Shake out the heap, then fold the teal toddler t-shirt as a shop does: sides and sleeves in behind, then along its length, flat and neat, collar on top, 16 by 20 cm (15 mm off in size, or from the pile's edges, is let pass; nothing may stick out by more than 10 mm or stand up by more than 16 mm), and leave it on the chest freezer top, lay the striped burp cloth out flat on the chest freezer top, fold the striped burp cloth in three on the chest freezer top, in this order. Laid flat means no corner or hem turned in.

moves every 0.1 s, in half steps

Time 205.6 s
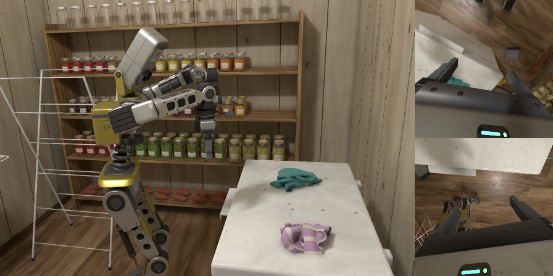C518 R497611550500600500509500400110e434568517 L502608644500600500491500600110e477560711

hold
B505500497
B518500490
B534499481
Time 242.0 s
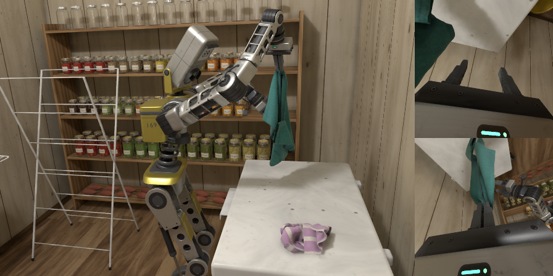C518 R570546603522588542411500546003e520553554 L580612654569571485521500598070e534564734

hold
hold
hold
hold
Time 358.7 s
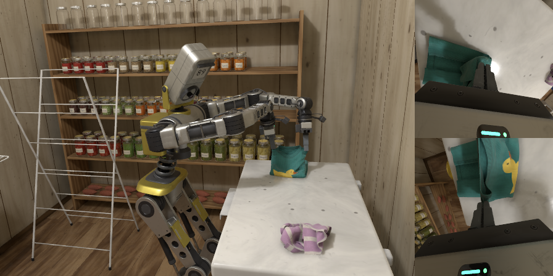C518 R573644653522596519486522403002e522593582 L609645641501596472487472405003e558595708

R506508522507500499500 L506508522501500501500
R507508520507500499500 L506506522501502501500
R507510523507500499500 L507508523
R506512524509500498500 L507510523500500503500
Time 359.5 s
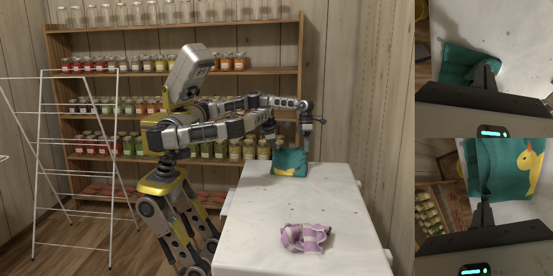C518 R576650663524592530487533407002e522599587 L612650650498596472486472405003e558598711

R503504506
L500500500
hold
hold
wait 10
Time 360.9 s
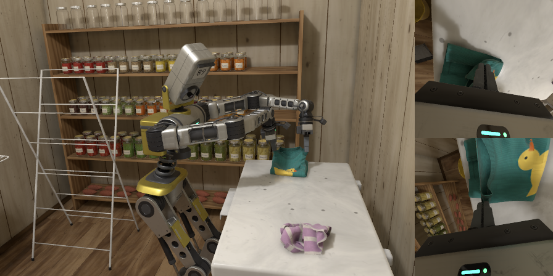C518 R577650663524592530487534407002e523599587 L612650651498596472486472405003e557598712

R501508504503500500500 L501508504
R502518509506500500500 L502516509
R504522510506500500500 L504520510501500501500
R504520510504500499500 L502520509
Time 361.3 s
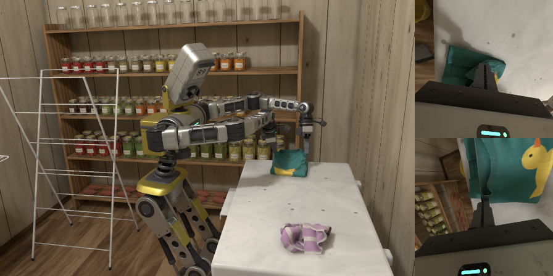C518 R577653665524591533487537408002e523601587 L613654653498596473487473405003e557599712

R502520509506500497500 L501518507
R504522510506500497500 L504520510
R504524510507500499500 L505524509
R505526512507498499500 L505528509
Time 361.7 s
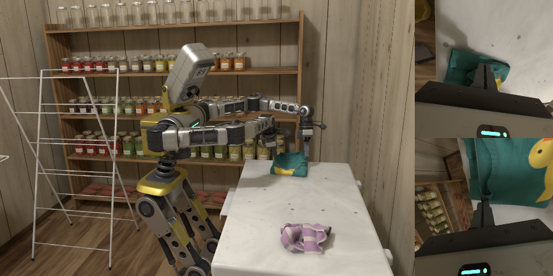C518 R578658667525589537488541410002e523605588 L614658654498596473486473405003e557601713

R505528512506498497500 L504530510499498501500
R504526510506498497500 L504528510
R501516507 L503518506500498500500
R501506501 L501506501
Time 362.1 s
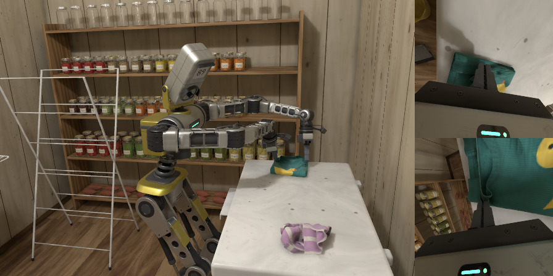C518 R579663669526588540489544411002e523609588 L615663656498596472488472405003e557604713

hold
hold
R501502504504500499500 L500504503
R504506510507500499500 L501506504
R505510512509500498500 L501508507500498503500
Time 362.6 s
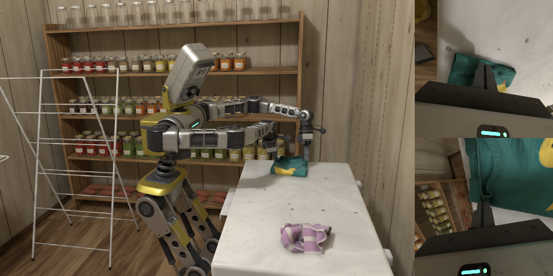C518 R579663670527586543490547412002e523610588 L615664657498596473488473405003e557604713

R504510513509500498516 L502508509500498503517
L501506504
hold
hold
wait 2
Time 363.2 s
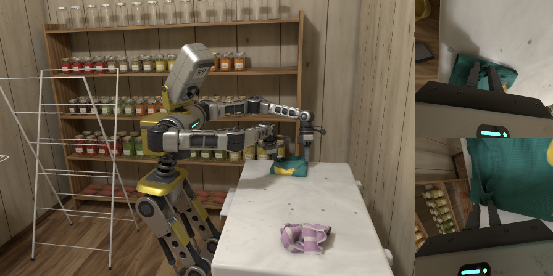C518 R580665671528584546490550414018e522612588 L615665658497596473489472405020e557604713

hold
hold
R500488503501500499500 L504488507501500499500
R503476506504500499500 L505476514503500497503
R502468509504500499500 L505470517504502496500
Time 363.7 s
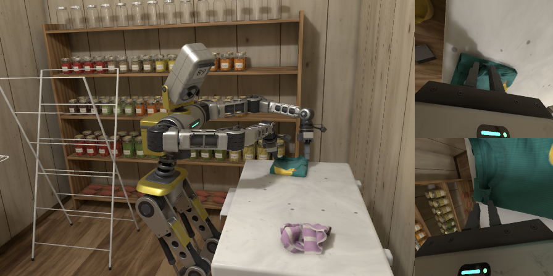C518 R580661672528583547490552415018e523611588 L615662659498597474488474404023e557603714

R500470503503502500504 L503470519506502497500
R489470472498510504500 L501464528504508496500
R481472437495516510505 L497458538505512493503
R476472419492520512500 L493452544503516492500
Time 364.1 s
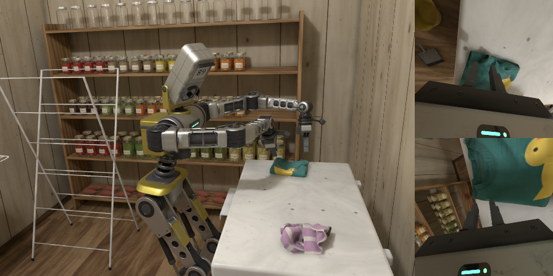C518 R577655664528585544481550415025e523606581 L615653666500597477481478404026e555600717

R473472419492520512500 L492452545503516492500
R473472419491520514500 L492454545505516493500
R472474418491520514505 L493454544505516493504
R472474418491522514500e483462442 L493452544505518493500
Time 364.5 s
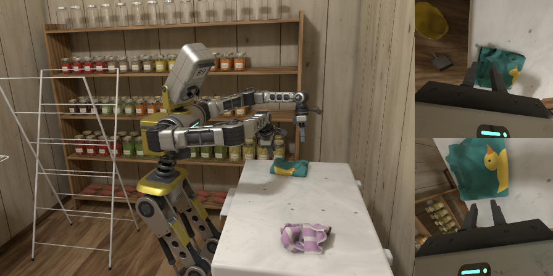C518 R571649647526590534464542417030e521599567 L614643676503598480468482407030e552596724

R472474421491522514500 L488456543503518492500
R476482428495524512500 L460466539503520492500
R477490435501528510500 L432480535503524492500e448494565
R478496437502530509500 L418486531502526490500
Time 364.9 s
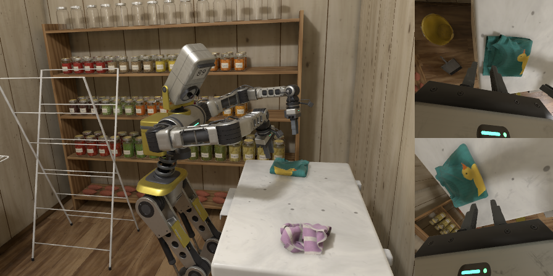C518 R566646632525593528445537425030e516594556 L604637684507598481452487413030e544594734

R478496437504530510500 L415486531502528490500
R478494439502530511500 L416486532502528490500
R478496439502532511500 L416486532500526492500
R478496439502532509500 L415488531502526493500
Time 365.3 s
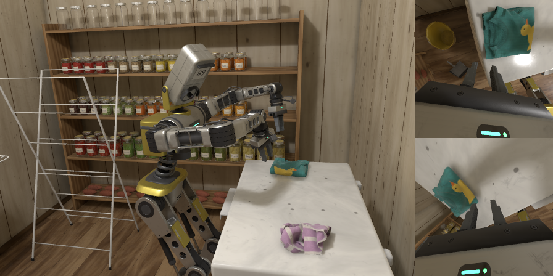C518 R561645620524594525429534438030e510592545 L588634690511598481437491423030e531598748

R478496437502530509500e467488454 L415486531503526492500
R478496437502530509500e466488456 L415486531502528490500
R479496444502528509500e468492461 L422488530500526492500
R486498464501518507500 L449494519500516497500
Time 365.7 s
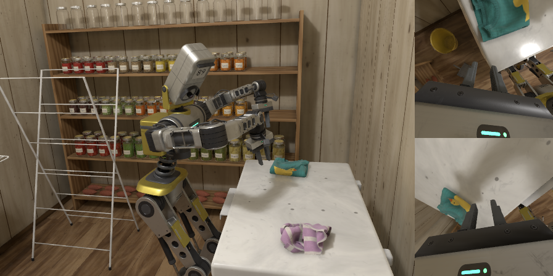C518 R556644606523595521415530458030e503590536 L569631697514597479422498437030e516604757

hold
hold
hold
R519504510496498496497 L532508485497488505503
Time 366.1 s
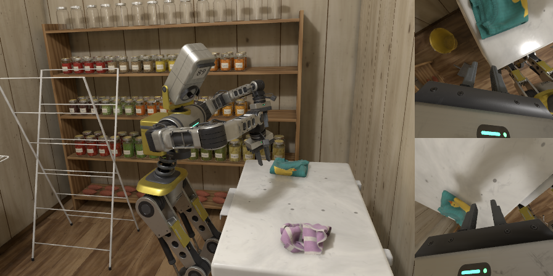C518 R556644605523595521414529459030e502590535 L568631697513597479421498438030e515605757

R537510518492496491495 L563518468494478511505
R547514522488494489500 L577526460494472514500
R546512521489494488500 L576524462494472514508
R546510521489494488500 L574522460494472514500
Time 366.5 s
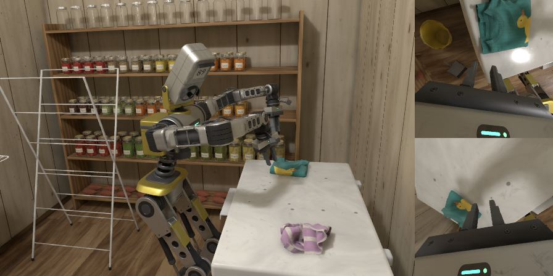C518 R566646610529595514418533453025e508590542 L585636689507597477437486424030e527600751

R547512520491496490494 L576524459494472514510
R546512521489496488500 L577524460492472512500
R547512522489496488500 L574524460492472512500e558488445
R551516532493496490500 L568530455492470512500e553490445
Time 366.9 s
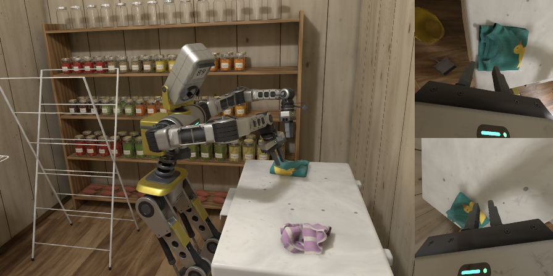C518 R576649615536593508422535448020e513591551 L600642680502596473455477414040e540597740

R554522543500498492500 L561538451492470512500
R557524548503500492500 L557544449492470512500
R557524548503500492500 L557544449494470511503
R558522547502500490500 L557542449492470510500
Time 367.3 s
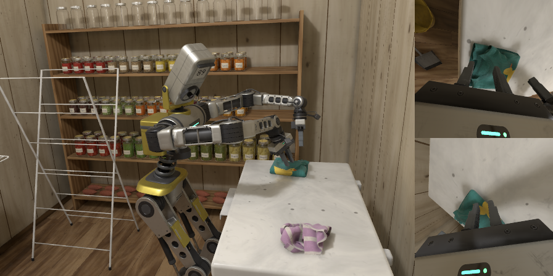C518 R587653623541591509424539448020e519595563 L611649671500595469475470408043e550598727

R553520544500500492500 L552538450492474510500
R533512527 L531524469495484507500
R512504511 L512510489
R500500500501500499500 L500500500499498499500
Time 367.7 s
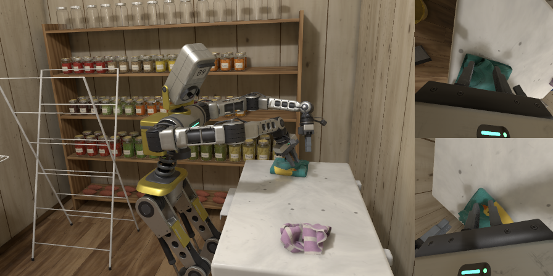C518 R594656629544589509426542448020e521599572 L618655664499594466489466407043e556601717

hold
hold
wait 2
L501498501
hold
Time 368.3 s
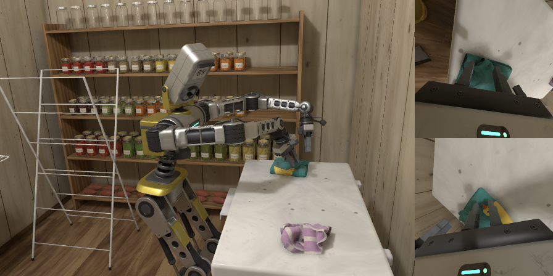C518 R594656629544589510426542448020e521599571 L618655664499594465489465407043e555601718

hold
hold
R505508503 L499514496
R511518506 L497530494
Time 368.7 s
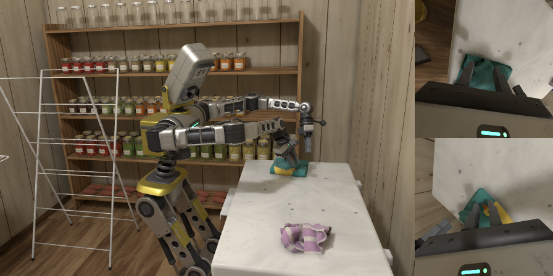C518 R595657629544589510426542448020e522599572 L618656664499594465489465407043e555601718

R512524508 L498538491
R511524506 L498536491
R512522505 L496536490
R511522506 L496534490500500500489
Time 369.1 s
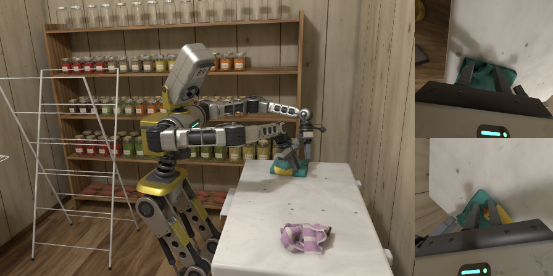C518 R598662631544589510426542448020e522603575 L617664661499594465489465407043e556604717

R507516505 L498522491
R504510502 L498510491500500500489
R504506502 L499502490
R503506503 L499502490500500500489
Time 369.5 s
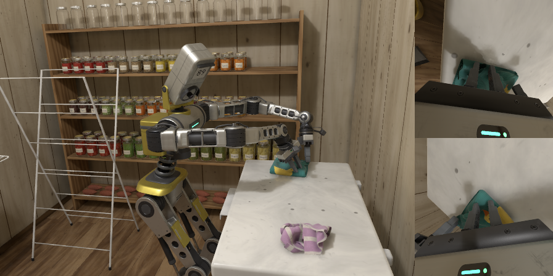C518 R599665632544589510426542448020e522605577 L617667659499594465489465407011e556606716

R503506500 L499504493
R503504500 L497504494500500500495
R503504500 L499504493500500500495
R501506501 L499502493
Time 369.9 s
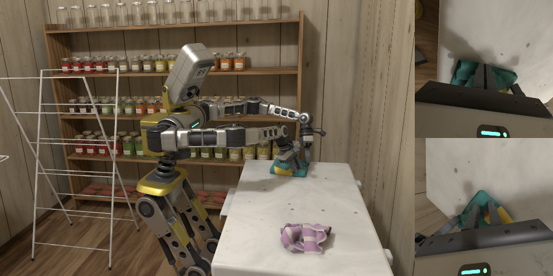C518 R599666632544589510426542448020e523605578 L617668658499594465489465407003e557606715

L499502496
hold
hold
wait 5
R503504500
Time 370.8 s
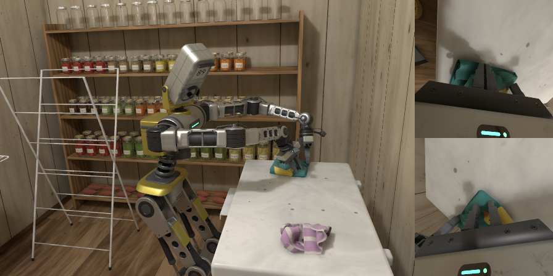C518 R599666632544589510426542448020e523606578 L616668658499594465489465407003e557606715

R503506500
R501508501
R500508500501502499500
R500508500
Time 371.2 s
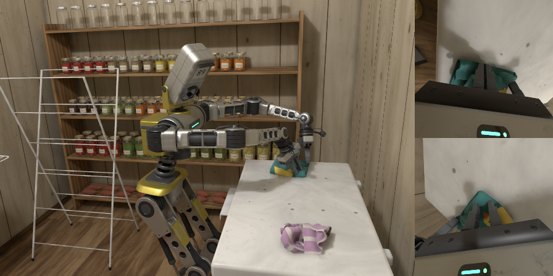C518 R599668632545589510426543449020e523607578 L616668658499594465489465407003e557606715

R500508500
R501508501
R501508501
R501508501
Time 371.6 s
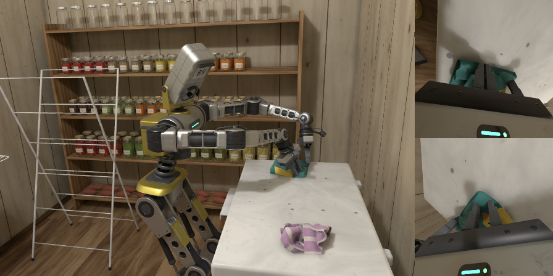C518 R600669632545589510426543449020e523608578 L616668658499594465489465407003e557606715

R500510500
R500510500
R500500500
hold
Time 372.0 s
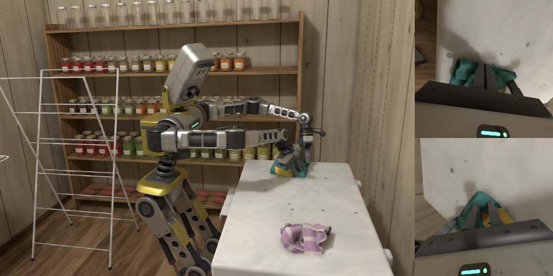C518 R600669632545589510426543449020e523608579 L616668658499594465489465407003e557606715

hold
hold
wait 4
L501490501
L501480501497500500500
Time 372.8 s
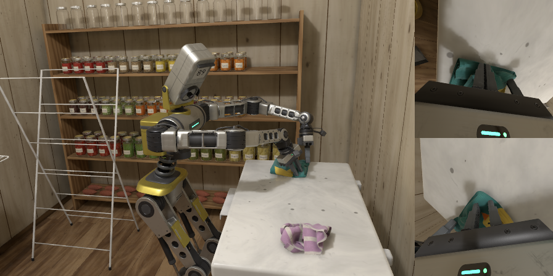C518 R600669632545589510426543449020e523608579 L616666658499594465489465407003e557606715

L501474501
L501476501497500500500
L501476501496500501500
L503478503496500501500
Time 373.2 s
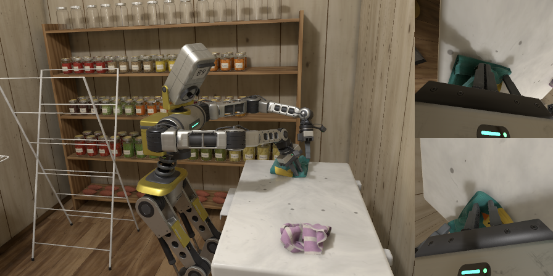C518 R600669632545589510426543449020e523608579 L617661658499593462489462408003e556604716

R500502500 L502484509496500501500
L501492513493500501500
L502496517493500501500
L502500517494500503500
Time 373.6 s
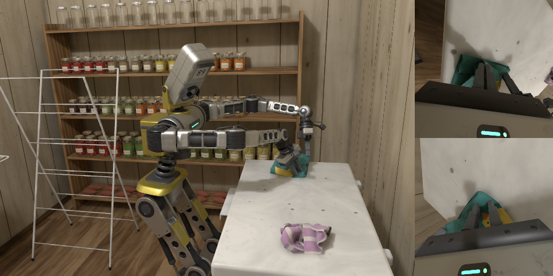C518 R600669632545589510426543449020e523608579 L617659661498591458489458410003e555604719

L501510513
L500522508
L500526506
L498524504
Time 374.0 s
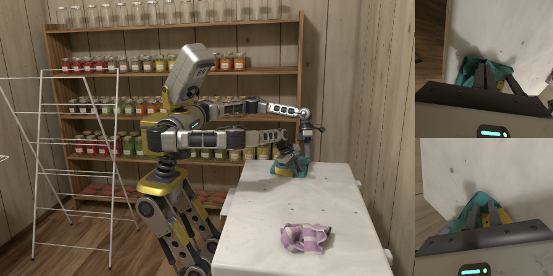C518 R600669632545589510426543449020e523608579 L617663663498590457489457410003e555606719

L500516503
hold
hold
hold
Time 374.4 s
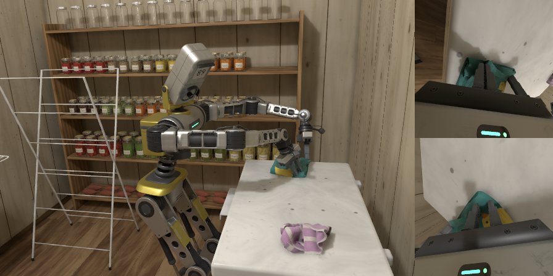C518 R600669632545589510426543449020e523608579 L617665663498590458489458410003e555607720

hold
R500504500 L498502491506500497500
R500504497499498501500 L495502480510500496500
R496504487 L493502471507500496500
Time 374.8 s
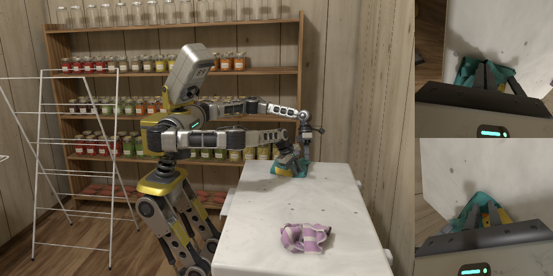C518 R600669632544589510426543448020e523608579 L616665661499592461489461409003e555606719

R494504476 L492502470
R493504466 L492500470501500499500
R492504464 L493500468
R492504464 L492500467501498499500
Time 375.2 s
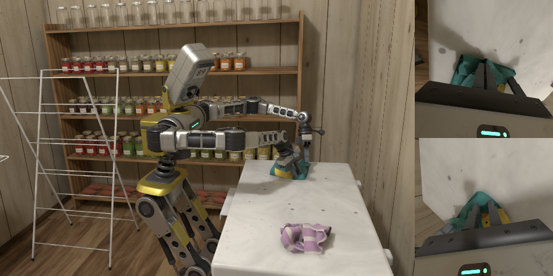C518 R598670626544589510426543448020e522607572 L614665654500593463488463408003e556606717

R493504466 L492500467503498497500
R493504466 L493500468
R492504464 L493500468500500497500
R492504464 L492500467500500497500
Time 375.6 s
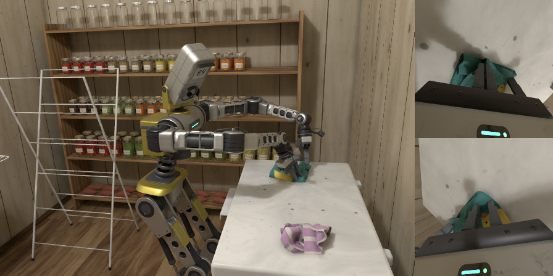C518 R596670619544589510426543448020e520606565 L613665647503593464488464407003e557605714

R495504467 L492500470
R497504479 L495500483
hold
L501500499
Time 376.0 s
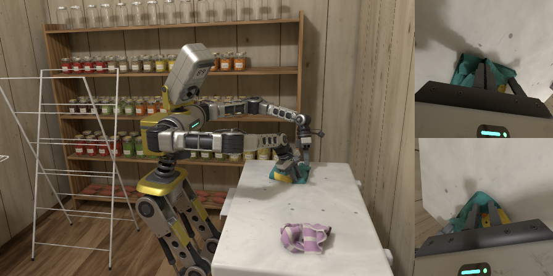C518 R595670615544589510426543448020e519606562 L612665644503593464488464407003e558605712

hold
hold
R492482497500500500505
R485460495500500500510
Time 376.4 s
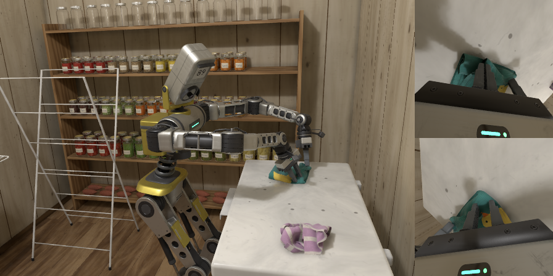C518 R594667615544589510426543448030e519605561 L612665644503593464488464407003e558605712

R483446493
R479450500499498501504
R470462527496490504500
R460474555491480508503
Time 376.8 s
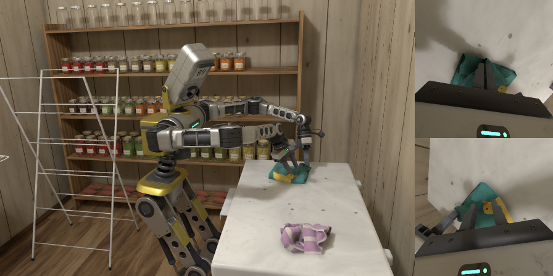C518 R590658616543590510427541445034e518599558 L612665643503593464488464407003e558605712

R455480570488474511500
R455480570488472511503
R454480568490472509500
R457482566490472509500
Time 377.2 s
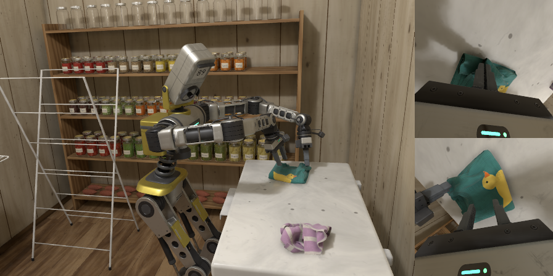C518 R580654631534593510437531429040e520595567 L612665644503593464488464407003e558605712

R473494559491470505500
R490506552493468501500
R498512545493468498500
R498512545493470498500
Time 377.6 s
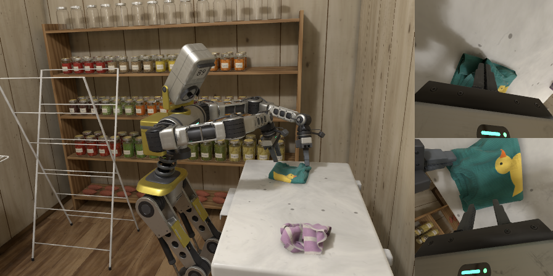C518 R577654644530595512457524413040e522595576 L612665644503593464488464407003e558605712

R498512545493470498500
R498512545495468497500
R498512545495468497500
R498512542495470497500
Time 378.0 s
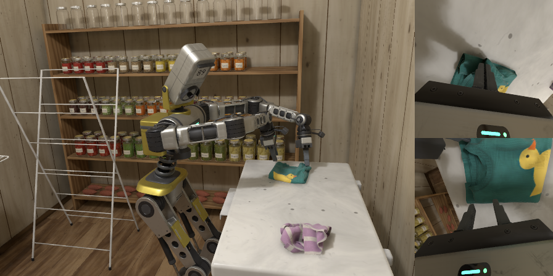C518 R576657653529595514476521405040e522598584 L612665644503593464488464407003e558605712

R500508527496482498500
hold
hold
hold
hold
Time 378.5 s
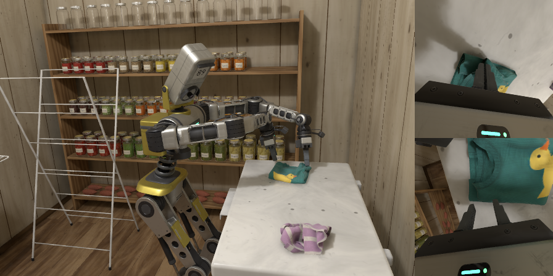C518 R576658656528595514484519403040e522599587 L612665644503593464488464407003e558605712

hold
R505512506500496497500
R511526512499494493497
R512534513499494493500
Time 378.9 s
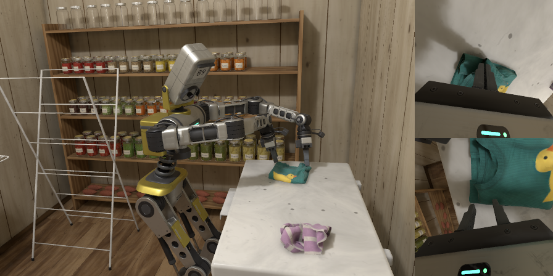C518 R577660657530594515486519403038e522600588 L612665644503593464488464407003e558605712

R512534513500494492500
R514534512500494492500
R512530513499494493492
R507518507
